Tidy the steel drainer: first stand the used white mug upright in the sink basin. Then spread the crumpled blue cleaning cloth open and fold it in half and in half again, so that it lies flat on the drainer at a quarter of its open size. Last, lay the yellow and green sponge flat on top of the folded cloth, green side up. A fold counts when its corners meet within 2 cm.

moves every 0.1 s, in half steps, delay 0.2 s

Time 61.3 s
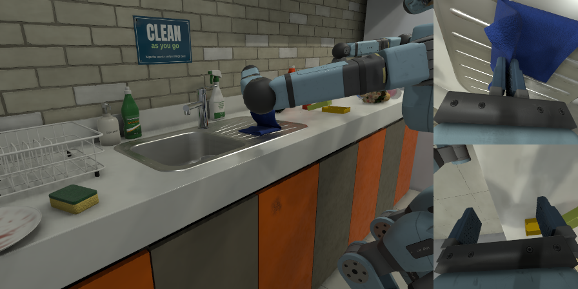C516 R650538601501600500432501574089e744486634 L548556561530592527433540438006e533523449

L481544482507500494500
L486540485503500495500
L489530488501500498534
L492514494
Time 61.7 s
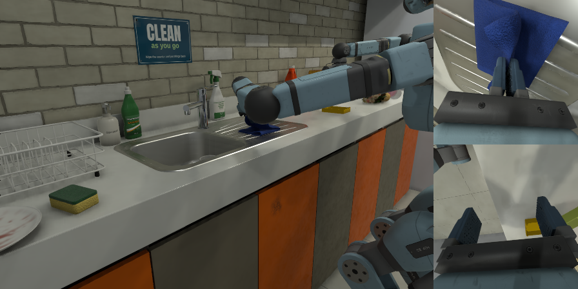C516 R650538601501600500432501574089e744486634 L542564555536588532436548441006e534528440

L495500497
L498494499
hold
hold
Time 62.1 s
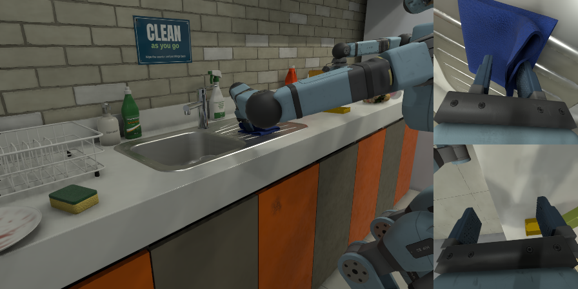C516 R650538601501600500432501574089e744486634 L540568553537587533436549441040e534530438

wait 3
L500502500502498499500
L500500500
L497488497502500499500
L496472491
